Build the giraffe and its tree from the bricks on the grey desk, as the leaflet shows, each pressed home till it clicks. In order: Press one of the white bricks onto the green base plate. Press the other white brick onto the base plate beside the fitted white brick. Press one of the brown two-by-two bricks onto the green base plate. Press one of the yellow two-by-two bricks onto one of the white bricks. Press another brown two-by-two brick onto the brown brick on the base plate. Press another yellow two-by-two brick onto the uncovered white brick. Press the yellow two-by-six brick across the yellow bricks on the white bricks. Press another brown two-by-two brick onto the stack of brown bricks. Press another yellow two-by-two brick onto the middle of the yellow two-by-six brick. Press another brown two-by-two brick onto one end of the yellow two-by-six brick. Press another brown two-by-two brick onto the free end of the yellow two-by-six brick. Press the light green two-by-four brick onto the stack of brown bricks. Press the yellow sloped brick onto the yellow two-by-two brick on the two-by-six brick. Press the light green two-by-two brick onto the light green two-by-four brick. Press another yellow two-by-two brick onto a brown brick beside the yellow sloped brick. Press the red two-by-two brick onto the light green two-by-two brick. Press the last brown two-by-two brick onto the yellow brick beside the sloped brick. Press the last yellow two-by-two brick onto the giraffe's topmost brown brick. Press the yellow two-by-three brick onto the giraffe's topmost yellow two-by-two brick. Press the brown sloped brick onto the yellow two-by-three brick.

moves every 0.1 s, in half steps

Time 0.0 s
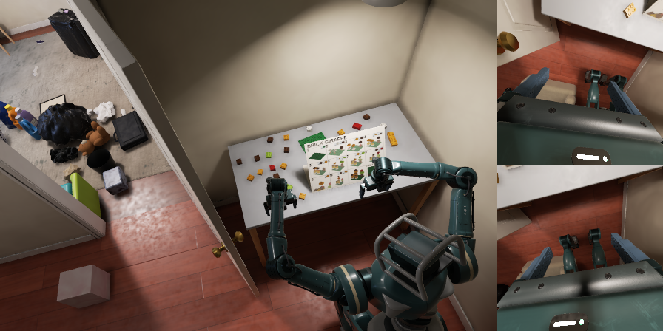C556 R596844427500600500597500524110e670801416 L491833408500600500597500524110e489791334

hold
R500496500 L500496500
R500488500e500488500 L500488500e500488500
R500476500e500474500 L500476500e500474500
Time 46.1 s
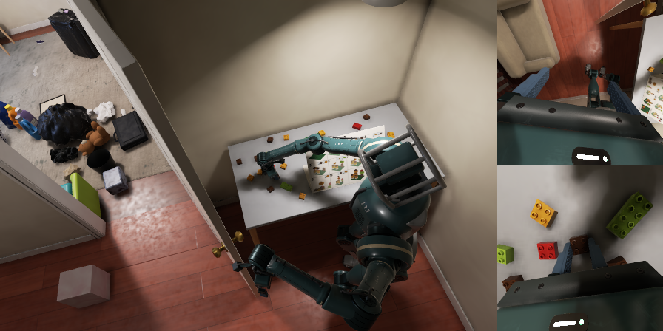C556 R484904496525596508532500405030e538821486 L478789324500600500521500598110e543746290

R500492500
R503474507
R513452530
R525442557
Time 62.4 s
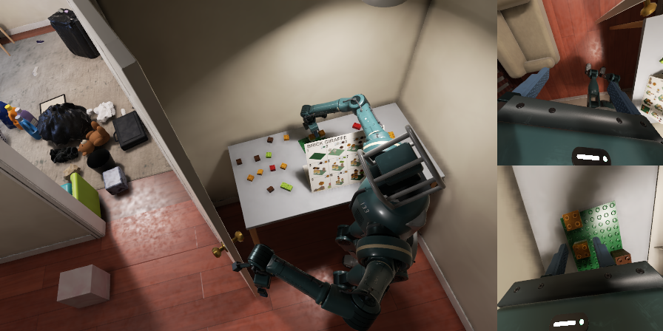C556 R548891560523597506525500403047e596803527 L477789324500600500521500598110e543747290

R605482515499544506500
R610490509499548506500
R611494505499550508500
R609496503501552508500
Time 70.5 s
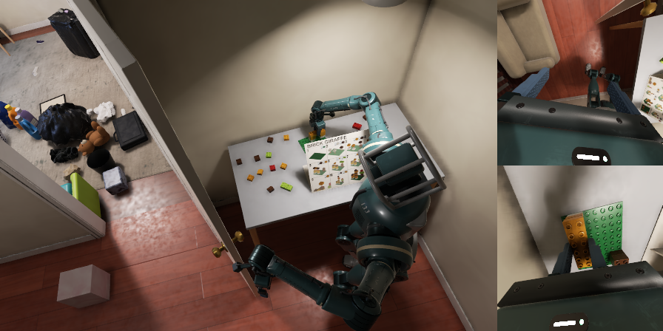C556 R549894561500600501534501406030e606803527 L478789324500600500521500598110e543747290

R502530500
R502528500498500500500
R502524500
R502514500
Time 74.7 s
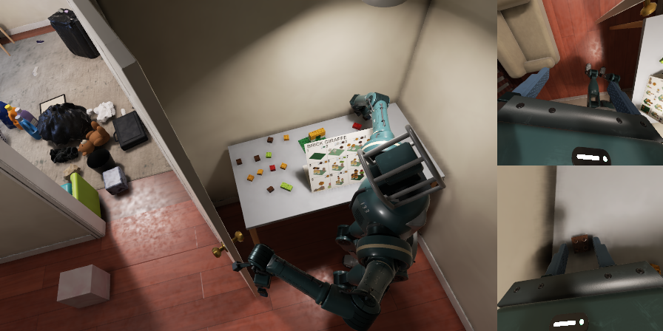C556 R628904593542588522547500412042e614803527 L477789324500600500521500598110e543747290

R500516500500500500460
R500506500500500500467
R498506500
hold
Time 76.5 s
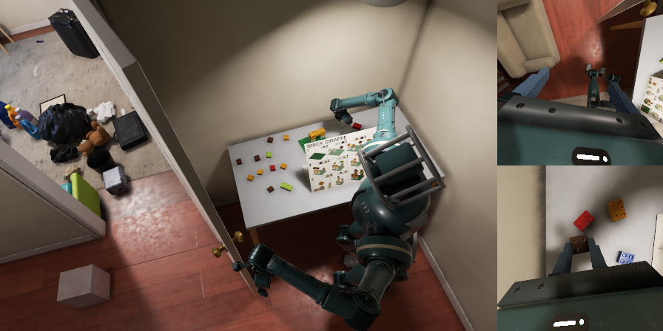C556 R594887572543588520542500409030e623797525 L477789324500600500521500598110e543747290

R404490442500504500500
R404490440500504502500
R404492440500506502500
R404494442
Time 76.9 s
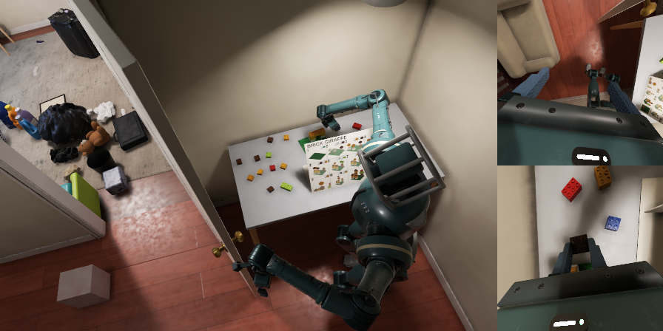C556 R574884559543589519539500408030e614800527 L477789324500600500521500598110e543747290

R402496442500504500500
R402498440498504500500
R402500440498504500500
R404504442500504500500
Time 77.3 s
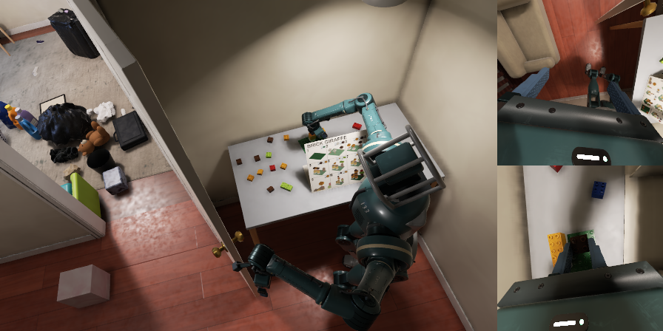C556 R554884547543588517537500407030e599804527 L477789324500600500521500598110e543747290

R408508445500504500500
R421516451
R441524462500502502500e437514486
R469524481
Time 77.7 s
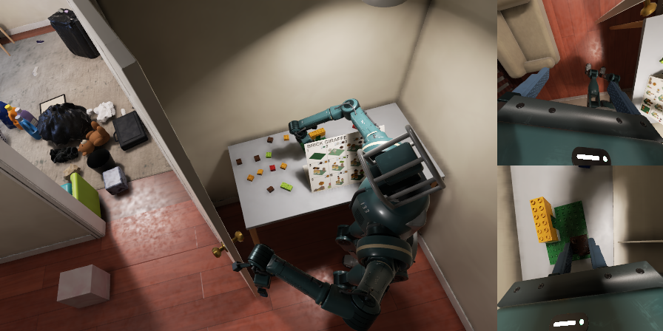C556 R538887537544588516535500406030e583808524 L477789324500600500521500598110e543747290

R489516494
R500512500500500500500
hold
R500504500
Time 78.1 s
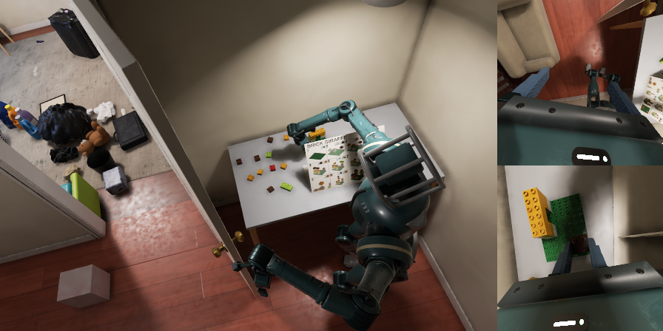C556 R536889536544589516534500406030e581809524 L477789324500600500521500598110e543747290

R500502500
hold
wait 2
R502506500500500498500
R502510498
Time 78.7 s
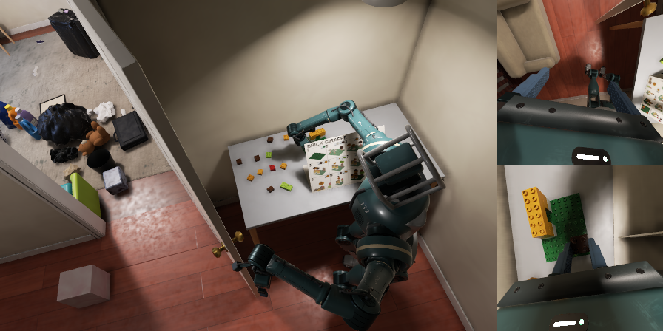C556 R537890536544588516534500406030e581809524 L477789324500600500521500598110e543747290

R502512498500500498500
R500510500
R500510500
R500508500
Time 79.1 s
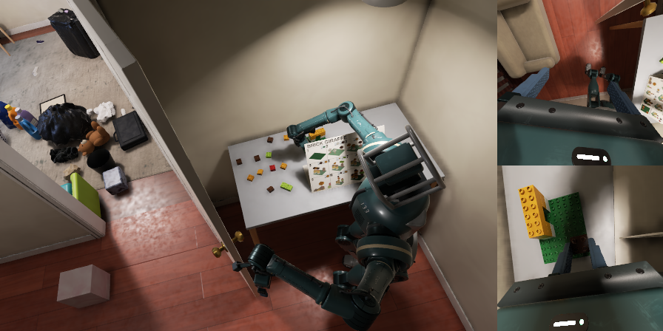C556 R537892536545588516534500406030e580810523 L477789324500600500521500598110e543747290

hold
hold
hold
R502512500
R502518500
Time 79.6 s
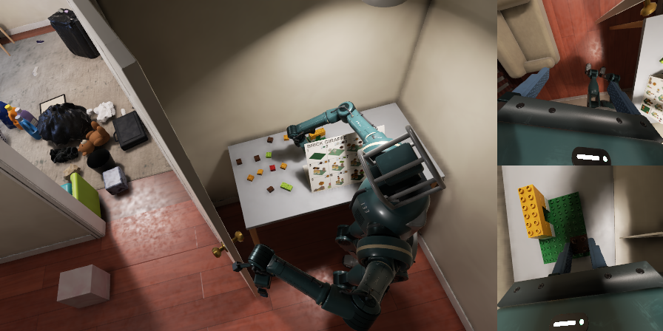C556 R537893536545588516534500406030e580810523 L478789324500600500521500598110e543747290

R504522501
R504522501
R506524501
R506522501
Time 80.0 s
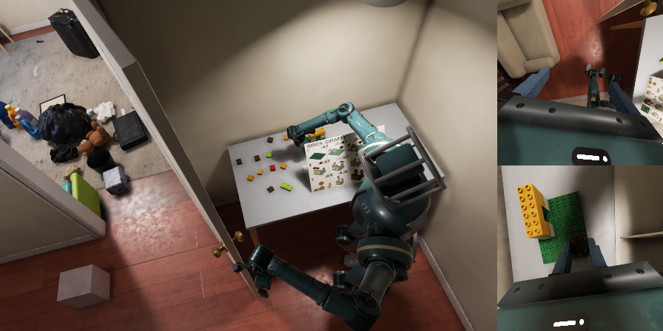C556 R537893536545588516534500406030e579811523 L478789324500600500521500598110e543747290

R502512500
R500504500498500500517
R500500500
hold
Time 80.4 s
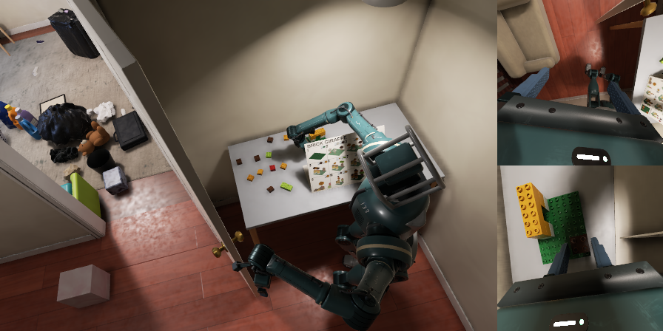C556 R537893536545588516534499406045e579811523 L477789324500600500521500598110e543748290

hold
hold
hold
R500486500
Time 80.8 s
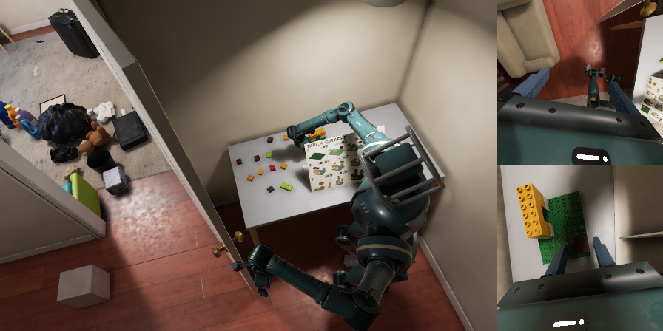C556 R537893536545588516534499406047e580811523 L477789324500600500521500598110e543747290

R500470500500500502500
R496458497496500512500
R494458497492500523500
R494460497489500531500
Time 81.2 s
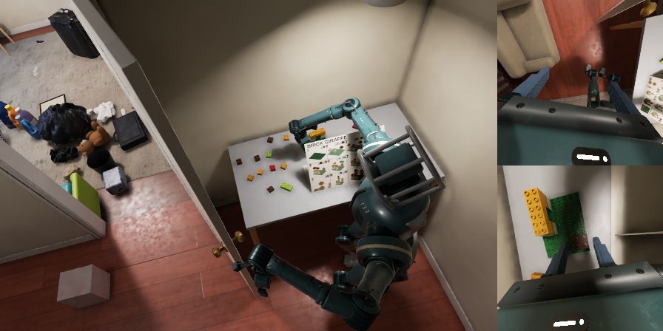C556 R536885535535593513534500406047e586807525 L477789324500600500521500598110e543747290

R494468497489500531500
R494476499492500523500
R494484499494500515500
R496492499497500508500
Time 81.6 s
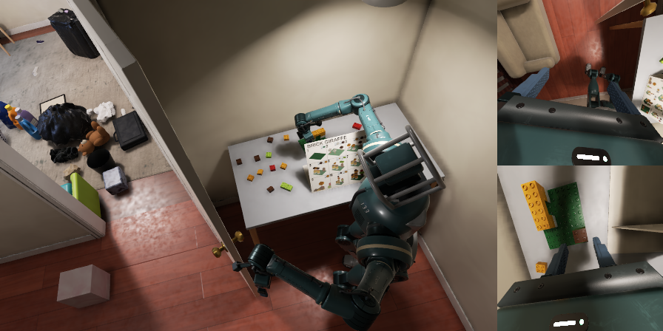C556 R535880535521598507535500406047e595803527 L477789324500600500521500598110e543747290

hold
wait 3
R502502498
hold
R502502500
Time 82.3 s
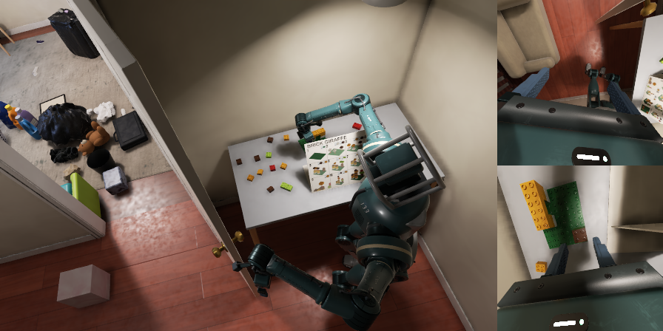C556 R535880535520598507535500406047e596803527 L477789324500600500521500598110e543747290

hold
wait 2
B502501500
B509505500
B520510500
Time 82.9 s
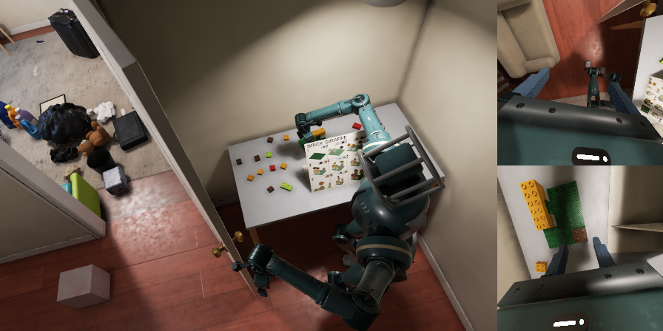C556 R534880535520598507534500406047e595803527 L477788324500600500521500598110e542747290

B532515501
B542519501
B550523501
B555526501
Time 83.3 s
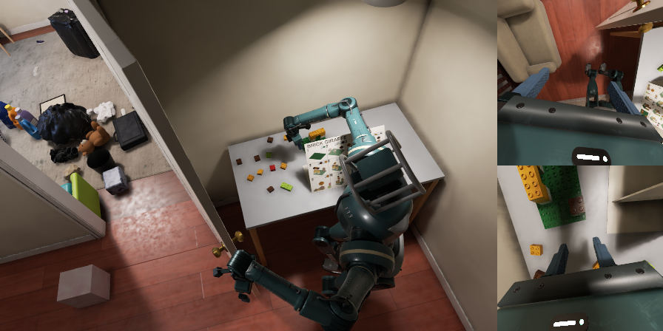C556 R516880531520598507535500406047e577803523 L459789320500600500521500598110e525747286

B559528501
B562529501
B562529501
B559528501
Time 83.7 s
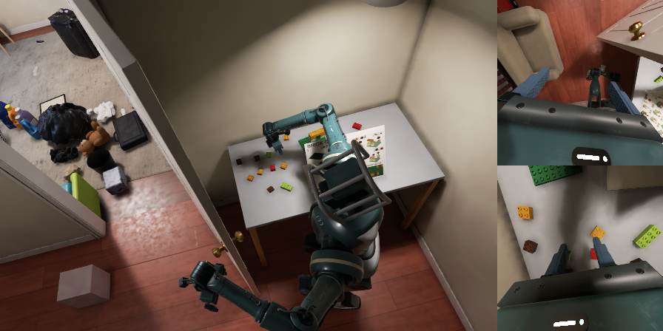C556 R488880524520598507535500406047e550803517 L432789313500600500520500598110e498747279

B555526501
B549523501
B542519501
B532515500
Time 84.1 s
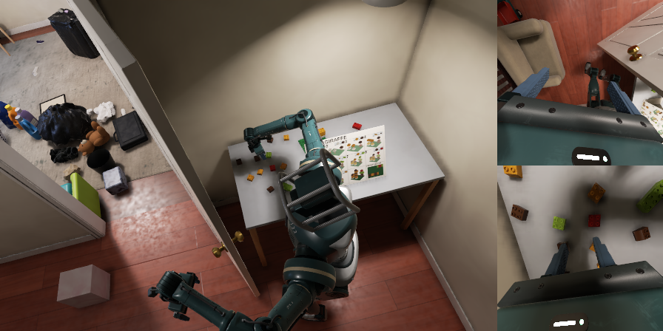C556 R465880518521598507535500406047e527803511 L409789307501600500520500598110e475747274

B522510500
B510505500
hold
hold
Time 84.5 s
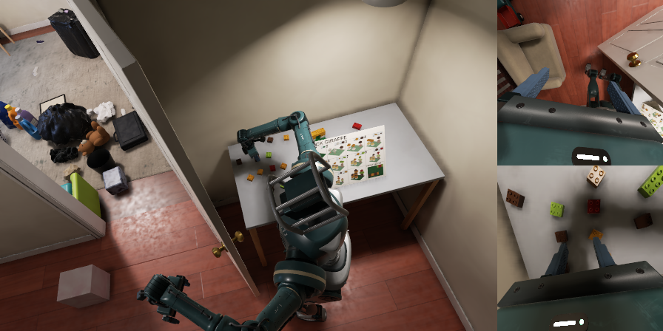C556 R459880517521598507535500406047e520803510 L403789306501600500520500598110e469747272

hold
hold
hold
hold
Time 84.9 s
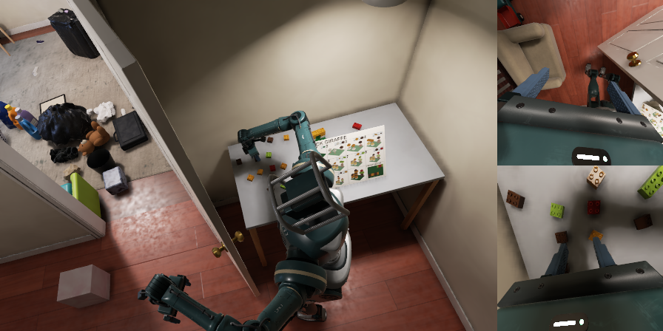C556 R459880517520598507535500406047e521803510 L403789306500600500520500598110e469747272

R498492498500494502500
R493484491499488504500
R484484477497478506500
R473492465497470508500
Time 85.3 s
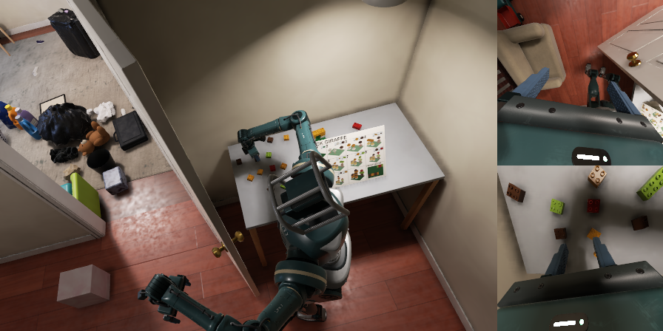C556 R458878515517598508543500410047e521803510 L403789306500600500520500598110e469747272

R468502460494466509500
R470512461494464509500
R472518461493464507500
R474522461493464507500
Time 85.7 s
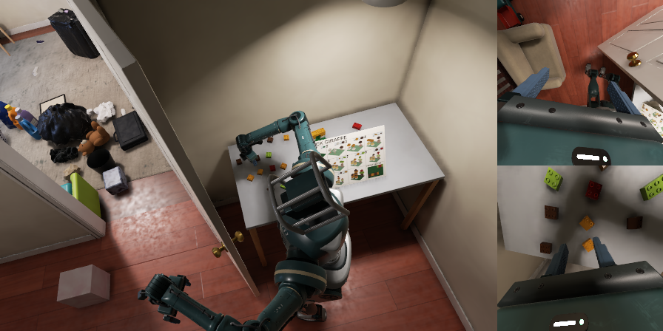C556 R452880507509599508564500423047e519804510 L403789306500600500520500598110e469747272

R475528465493464507500
R479532470493464507500
R480540472491464507500
R484544475491464507500
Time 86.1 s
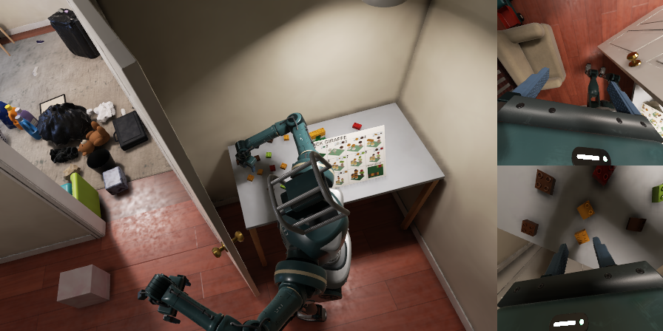C556 R447886500503600504582500443047e516806509 L403789306500600500520500598110e469747272

R489548482493470505500
R493548491495480503500
R498538498498490502500
R500524500
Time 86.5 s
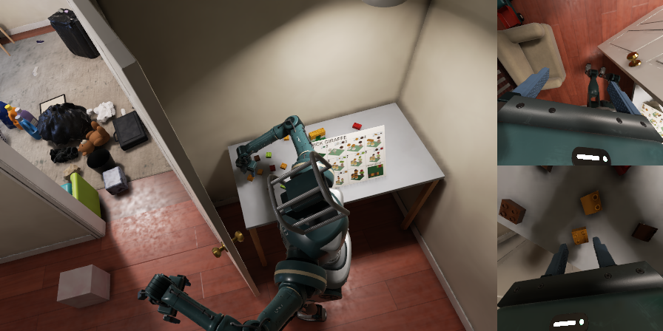C556 R446896497500600500590500457047e514809508 L403789306500600500520500598110e469747272

R500512500
R500506500
R500502500
hold
